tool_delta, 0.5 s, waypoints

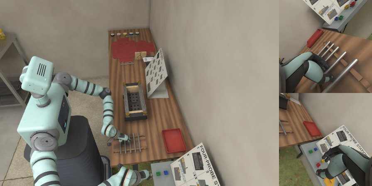R 18 977 317, 0 100 0, 91 0 41, 33, tips 13 17 105, 20 62 105, 5 62 106. L -108 1150 616, -1 100 0, -99 -1 -12, 17, tips 12 -25 104, 18 -54 105, 4 -54 105. Base. Camera 2026, 0 72 70, 100 0 0

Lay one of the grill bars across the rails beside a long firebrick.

R500500500500500500499t500500500i500501500m500499499 L500500500500500500491t500496500i500507500m500504500 B500500500
